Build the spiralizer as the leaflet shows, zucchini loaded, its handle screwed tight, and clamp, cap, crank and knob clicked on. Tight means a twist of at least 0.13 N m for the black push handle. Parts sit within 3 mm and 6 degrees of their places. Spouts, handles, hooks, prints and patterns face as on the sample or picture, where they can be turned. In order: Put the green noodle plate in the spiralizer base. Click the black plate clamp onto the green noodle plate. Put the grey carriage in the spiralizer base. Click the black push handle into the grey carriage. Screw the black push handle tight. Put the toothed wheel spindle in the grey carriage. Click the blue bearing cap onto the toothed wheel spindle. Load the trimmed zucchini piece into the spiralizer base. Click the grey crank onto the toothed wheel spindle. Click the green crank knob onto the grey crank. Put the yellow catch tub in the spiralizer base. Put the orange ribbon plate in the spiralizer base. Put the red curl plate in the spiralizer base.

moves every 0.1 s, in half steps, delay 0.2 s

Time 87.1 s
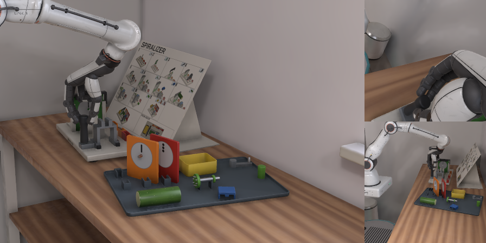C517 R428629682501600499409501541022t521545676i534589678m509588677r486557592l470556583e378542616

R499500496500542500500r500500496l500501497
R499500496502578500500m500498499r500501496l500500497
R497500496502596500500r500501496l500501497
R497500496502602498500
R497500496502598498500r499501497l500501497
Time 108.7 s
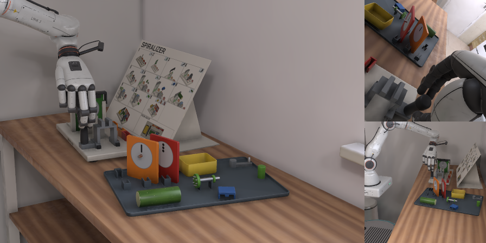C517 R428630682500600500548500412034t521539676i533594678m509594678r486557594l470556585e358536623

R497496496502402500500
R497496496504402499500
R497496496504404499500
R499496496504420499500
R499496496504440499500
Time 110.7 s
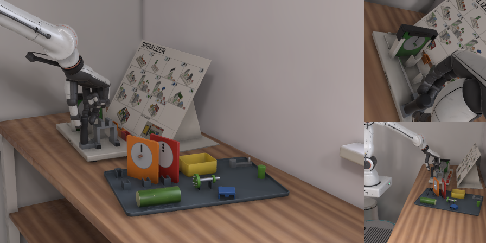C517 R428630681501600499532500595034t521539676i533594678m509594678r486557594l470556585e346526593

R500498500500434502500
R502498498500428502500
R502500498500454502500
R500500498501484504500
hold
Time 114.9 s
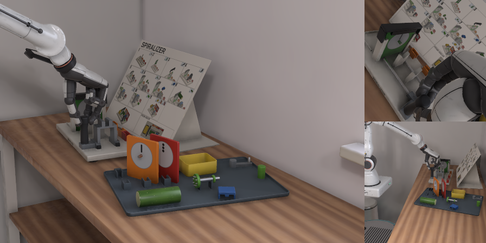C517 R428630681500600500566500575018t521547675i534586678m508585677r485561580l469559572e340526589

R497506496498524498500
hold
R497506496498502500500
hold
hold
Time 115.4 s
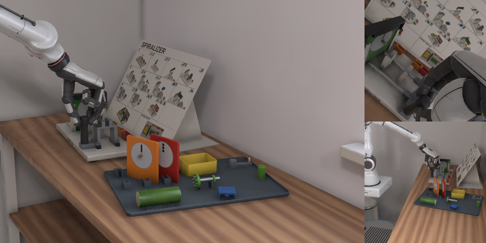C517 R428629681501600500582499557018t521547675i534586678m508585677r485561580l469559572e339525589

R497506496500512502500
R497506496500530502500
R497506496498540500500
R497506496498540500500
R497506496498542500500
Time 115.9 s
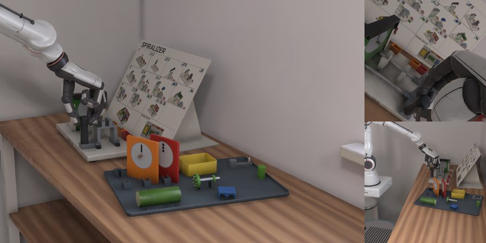C517 R428629681500600501588499548018t521547675i534586678m508585677r485561580l469559572e339525589

R497506496498532500500
R497506496498516500500i497484494m500488495
hold
hold
R497506496498538502500
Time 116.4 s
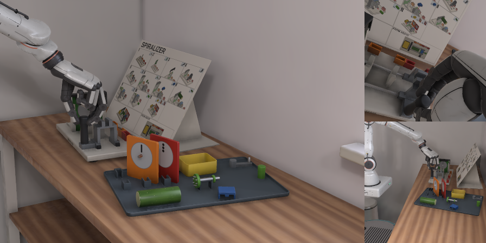C517 R428629682501600501598499520018t521547675i534586678m508585677r485561580l469559572e341526592

R497506496498578502500
R496506499498566500500
R498506498498526498500t504527491i497483494
R497506496498506500500
hold
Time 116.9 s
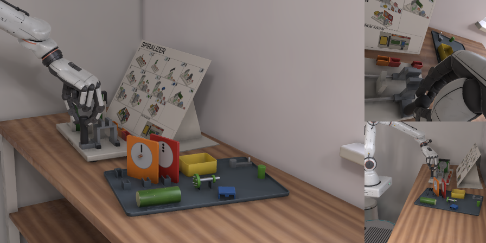C517 R428629682501600501598499481018t522547675i534586678m508585677r485561580l469559572e345527600

hold
R499504496498530502500
R499504496498570502500
R498506498498570500500
R498506498498534500500
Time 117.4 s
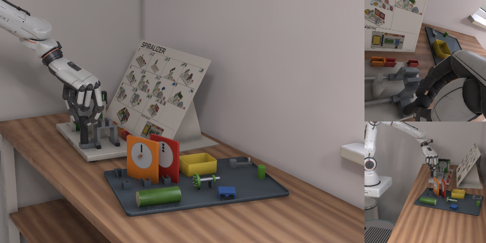C517 R428629681501600501595499470018t522546676i535586678m508585677r485561580l469559572e346528603

hold
hold
R499504496500544500500
R500504498500584500500
R498506500498564500500
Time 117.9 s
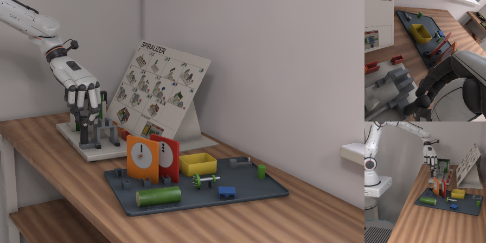C517 R428629682501600501579500439018t522546676i535586678m508585677r485561580l469559572e352532615

R498506498498524502500
hold
hold
R499504496500546500500
R499504496500584500500
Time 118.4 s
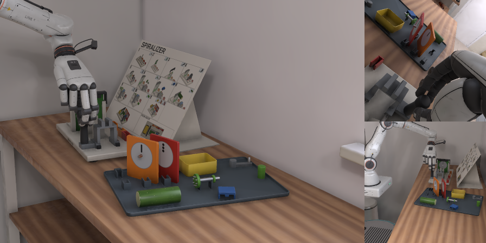C517 R428629682501600501551500414018t521546676i535586678m508585677r485561580l469559572e357536622

R502506500498562500500
hold
hold
R497504496500500502500
R497504496500508502500
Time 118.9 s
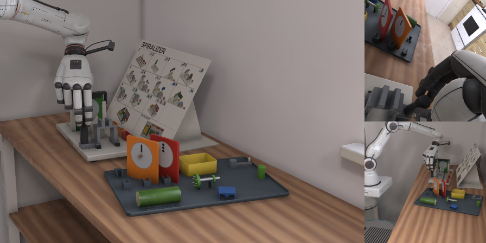C517 R428629682502600500512500401018t521546676i534585678m508585677r485561580l469559572e364542630

R499504496500546500500
R499504496500578500500
R502504498500560502500
R499504496500524502500
hold
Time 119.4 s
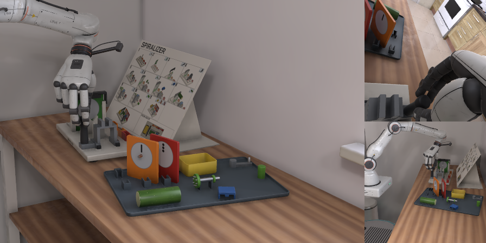C517 R428630682502600500476500403018t521546676i534585678m508585677r485561580l469559572e371548633

hold
R499504496500546500500
R499504496500584500500
R502504498500562502500
hold
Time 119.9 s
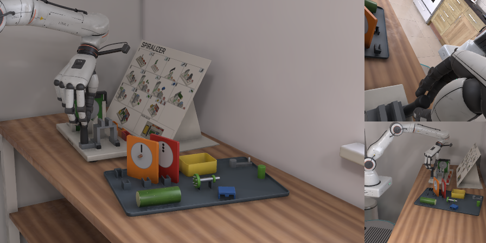C517 R428630682502600500450501413018t521546676i534585678m508585677r485561580l469559572e376551634

hold
R499504496500538500500
R499504496500576500500
R501504496500566502500
R499504496500530502500
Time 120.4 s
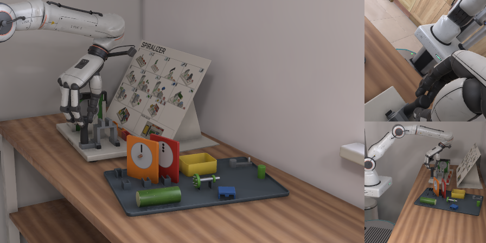C517 R428630682502600499422501437018t521546676i534585678m508585677r485561580l469559572e381552632

R499504496502508500500
hold
hold
R499504496500506502500
R499504496500536500500
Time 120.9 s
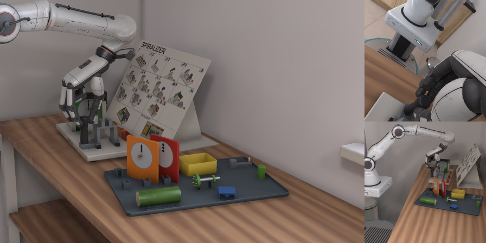C517 R428630682502600500410501456018t521546676i534585678m508585677r485561580l469559572e382552630

R499504496500564500500
R499504496500552500500
R499504496502524502500
hold
hold
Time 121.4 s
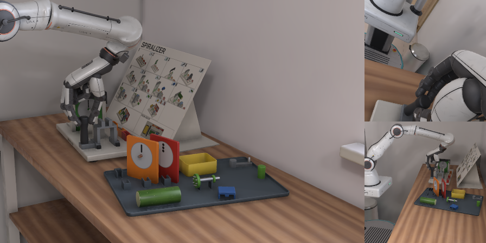C517 R428630682501600499401501489018t521546676i534585678m508585677r485561580l469559572e383549625

R499502496t506527491i496483494m500489496
R499500496t505520494i497487496m500492497
Rt502507498i499496499m500497499
Rt500499500i501500500m500500499
Rt500499500i500501500m500501500
Rt500499500i500502500m500502500
Rt500498500i500502500m500502500
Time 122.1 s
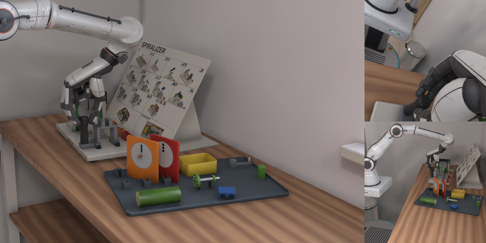C517 R428630681501600500401501490021t521544676i535587678m508586677r485561580l469559572e383549625

Rt500495500i500506500m500507500r500499502l500499502
Rt501494500i499506500m500507500r500500505l500500504
Rt501497501r500499506l500499505
Rr500499504l502497507
R498496498500494500500m501500500r501496506
R498498498500464500500r500497505l501498504
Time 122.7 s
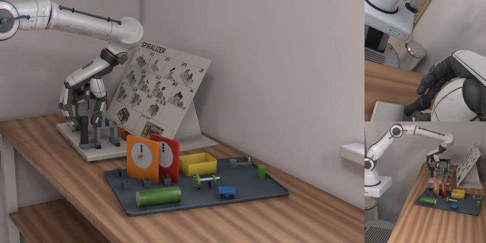C517 R428630681501600500401501490035t521538677i534594678m508595677r485560585l468558577e383549625

R498500498500432498500r500498505l500500503
R498500500500418498500
R498498500498414500500r500500503l501500502
R498500498498410500500
R498502498498408498500
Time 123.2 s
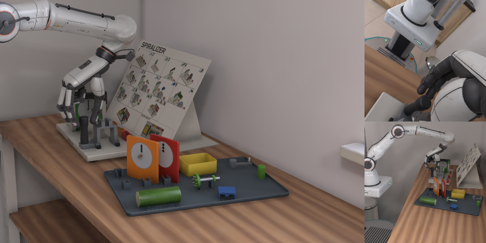C517 R428630682501600501418502442034t521539677i534594678m509594677r486557592l469556584e380552632

R498498498498404498500
R498496498498402498500
R497498496498402498500
R497498496498404498500
R497496496500406498500
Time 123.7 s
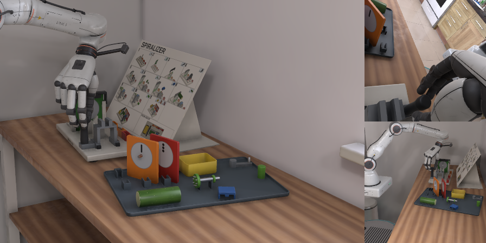C517 R428630682500600501495501400034t521539677i534594678m509594677r486557594l470555585e366543630

R497496496500402498500
R497496496500402498500
R497496496502404498500
R497496496502406500500
R497496496502406500500
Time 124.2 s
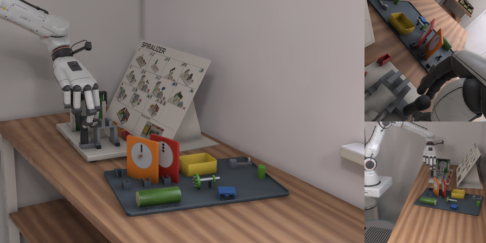C517 R428630682500600499576500436034t521539677i534594678m509594677r486557594l470555585e351531612

R497498496504406499500
R497496496504412499500
R499494496504426497500
R501494496504460497500
hold
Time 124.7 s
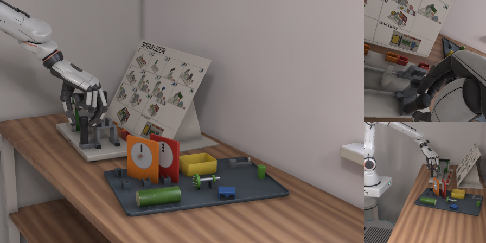C517 R428630681500600499599500517034t521539677i534594678m509594677r486557594l470555585e341526593

hold
hold
R500496500
R500494500
R500496500502500502500
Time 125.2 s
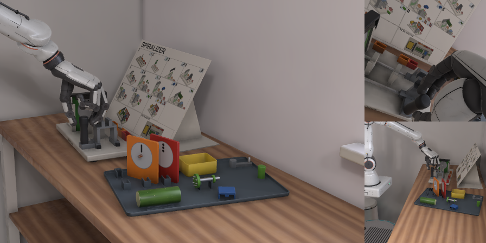C517 R428630681501600500596499527034t521539677i534594678m509594677r486557594l470555585e340526591

hold
hold
Rt500504500i500497500m500498501
Rt500506500i500491500m500492501
Rt500506500i500494500m500490500
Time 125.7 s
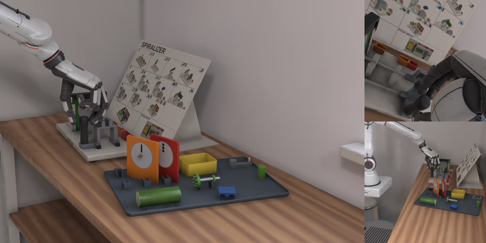C517 R428629682500600501596500527034t521539677i534594678m509594677r486557594l470555585e340526591

Rt500505500i500494500m500494500
Rt500501499i500498499m500498499
Rt501513496i499492498m499493497r500501498l500500498
Rt502525491i498487495m499487494r500500496l501500496
R500500498t502524492i498488496m499488495r500500496
R500502498500506500500t502521494i498489497m499489496r500500496l501501496
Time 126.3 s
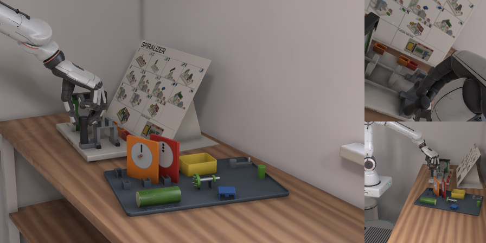C517 R428629682500600501596499527020t521545676i534586678m509587678r486557593l470555584e340526591

R500504498500536500500r500500496l501501496
R500504498498566500500t503523493i497489496m500489495r500501496
R498504498498566500500t503526491i497487495m500487494r500501496l500501497
R498504498498536500500t504527491r500501496l500501497
Rt504526491r500501496l500501497
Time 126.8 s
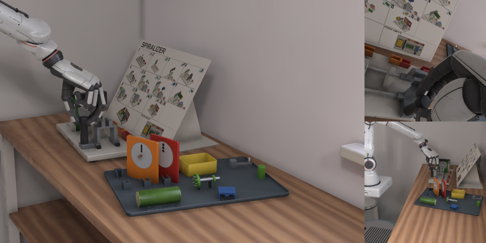C517 R428629682501600501600499502019t521546676i534586678m509586678r486557586l470556578e343526595

Rr499501497l500501497
R499502496500500500500r499501497
hold
Rr500502499l500501499
R499504496500520500500
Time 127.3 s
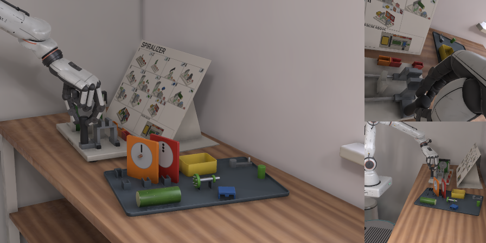C517 R428629682501600501599499487018t520546676i534586678m509586678r486558580l469558573e344527599

R500504498498558500500
R500504498498576500500t505526491r499502499
R498506498498548500500t509526491m498484493
Rt513525492
R497504496498504502500
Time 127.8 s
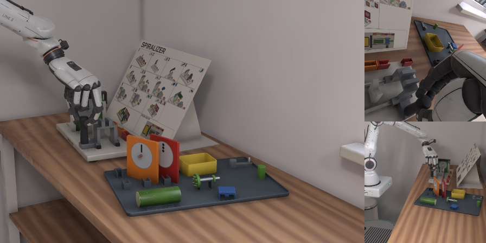C517 R428629682502600501589499455017t514547675i534584677m510588678r486560580l469559572e348529608

Rt516525492
hold
R497504494500494500500
R497504494500470500500t517526492m500483493
R497502494500456502500
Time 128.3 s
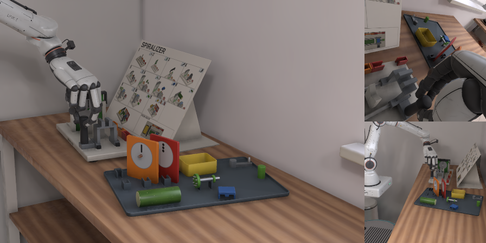C517 R428629682501600501586499450017t514548675i534583677m508588678r485561579l469559572e349529609

R499500494500472502500
Rt508518495i498491497m499490496
R499500496t500504499i499497499m500498499
Rt498500500i500499500m500501500
Rt498499500i500501500m500502500
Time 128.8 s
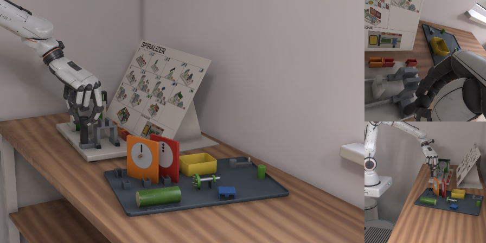C517 R428629682501600501596500471018t520546676i535586678m508586678r485561579l469559572e346528603

Rt499498500i500501500m500502500
Ri499502500m500503500
Rt500495500i499505500m500506500r500499502l500499502
Rt502495500i499507500r501495505l501496504
Rt503497500i499505500r500499507l501499506
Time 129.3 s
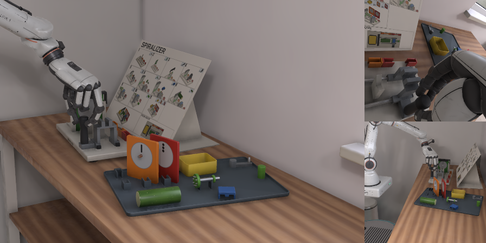C517 R428630682501600501595500470027t518543676i534590678m508591678r485561580l468559573e346528604

Ri500502500r500499505l502497506
R500494498l501499507
R500482498r500500503l501499506
R500470498r500500503l500500503
R500466498r500500503l500500502
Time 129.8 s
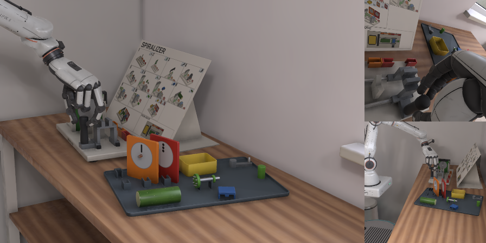C517 R428629682501600501595500470034t520540676i534594678m508594678r486558587l470555582e346528603

R500470498r500500503
R500482498r500500503
Rl501500500
Rr500499502
hold
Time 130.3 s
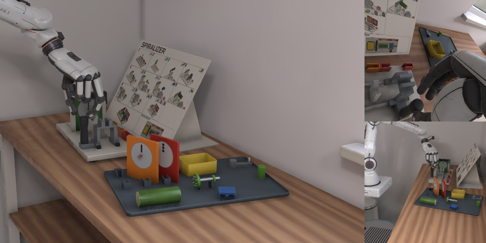C517 R428622682501600501595500470034t521540676i534594678m508594678r486558593l469555585e345527601

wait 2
Rt500497501i499504501m500497498
Rt500483503i497520504m499483486
Rt501466503i494534503m499473464
Rt501460500i491539499m500476446
Rt501463496i492532495m502488449
Ri494518495m501496469
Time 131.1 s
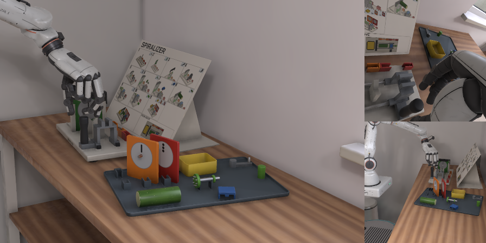C517 R428622682501600501595500470053t521521680i531616682m507575659r486557594l470555585e345527601

hold
Rm500499496
Rm500500498
R501496496t500505501i500497501
R507486493i500495502
R514476487502504500500t500507501
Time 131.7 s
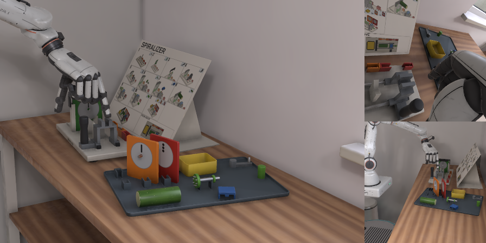C517 R428622682501600501595500470099t522485675i522649676m509562606r486557594l470555585e345527601

R523472480504508499500i500495501
R534470472504510499500t500507502i500496501m500500499r500500499
R543470464504514499500t500519503i500485503m500500496r500501496l500501497
R546474462506516499500t499504500i499502498m500500501r499500500l501500500
R548478459506516499500t499497498i499506497m500500502r500500502l500500501
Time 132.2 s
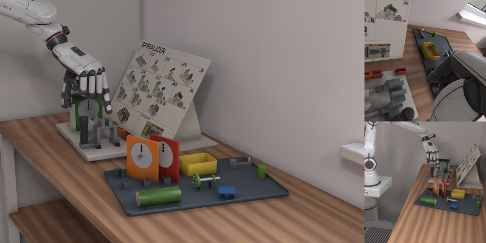C517 R434616677501600503593500464082t522496678i522635680m509562605r486557593l470555584e345527599

R549478457504516497500t500494498i500507497
R549482457504516497500t500501499i500502497
R552484459506516497500t500508501i500501500m500500498r500500498l501500499
R552484459506516499500t500502500i500505499m500499500r500500499l501500500
R549486457504518499500t500504500i500498499m500500501r500499500
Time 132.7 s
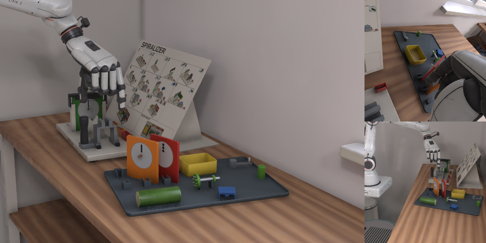C517 R448610666503600508586502450076t521500677i521632679m509562606r486557594l469555585e347527598

R551488457504518497500i500495498m500500501r500500501
R551492457506516497500t500503500i500497498
R549492457506516497500t500503500i500495499
R551492457506518497500t500503500i500494500
R552494459504518497500t500503500i500496500
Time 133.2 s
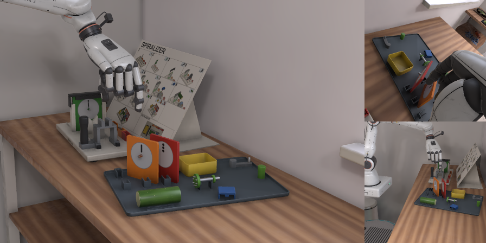C517 R462607654505599513578505437069t521506677i521631678m509562606r486557594l470555585e352528598

R549496457504516499500t500503500i500496500
R551498457506516499500t500503500i500496500
R551500457506518497500t500506500i500493500
R550502459506518497500t500504500i500496500
R550502459506516497500t500506500i500496500
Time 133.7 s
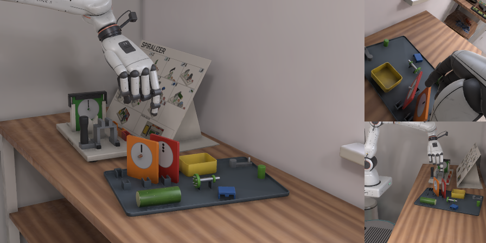C517 R475606644507598517567508427061t521510677i521623678m509562606r486557594l470555585e358529599

R549506457504516497500t500503500i500495500
R549510457504518497500t500506500
R548512459506518497500t500503500i500495500
R548514459506516499500t500506500i500495500
R548518459506516497500t500503500i500495500
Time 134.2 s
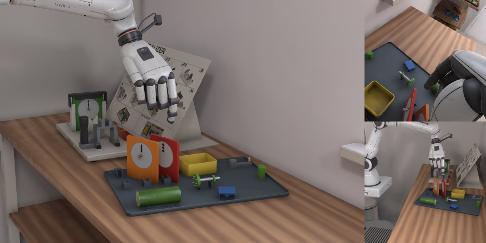C517 R490608632512597521554511417050t521517677i521615678m509562606r486557594l470555585e367532601

R546524462504514497500t500506500i500495500
R543528464504514497500i500495500
R541534465504516497500t500504500i500495500
R537540467504514497500t500505500i500496500
R531546470504510499500i500496499
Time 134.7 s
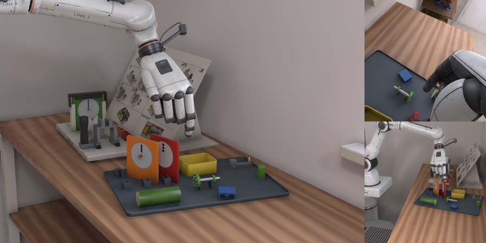C517 R504615621516596524540516410038t522525677i522606678m509562606r486557594l470555585e380538601

R524550476504508499500t501512498i501487498m500500496r500500497l500500497
R519548481502508498500t500503499i500497499m500500499r499500500l500500499
R512542490502506498500t499498500i499503501m500500501r500500501l500500501
R507538493t499495501
R503530493500502498500
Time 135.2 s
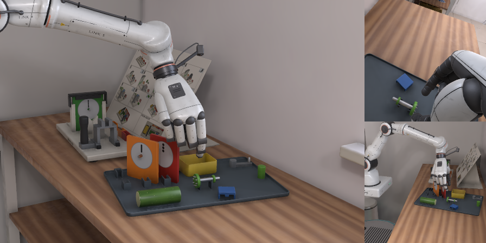C517 R512629614519595525532518407025t522534676i522598677m509562604r486557593l470555583e388543600

R499522496
R498520498
R500516500
R498508498
hold
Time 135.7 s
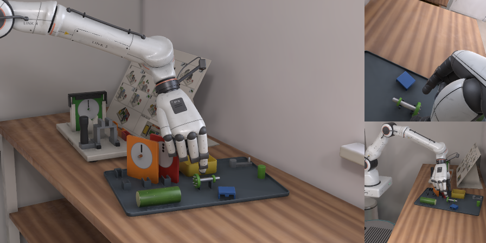C517 R513636613520595525531518407031t521530677i521603678m509562605r486557594l470555585e390545601

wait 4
R498498500
hold
hold
R498502500
R498520500
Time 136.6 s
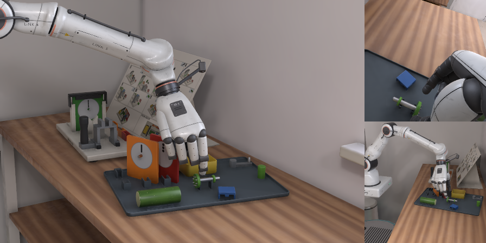C517 R513637613520595525531518407031t521530677i521603678m509562605r486557594l470555585e389544601

R498538502
R498546500
R498540500t500504500i500496500
R498526498t500507500i500494500
R498512498i500494500
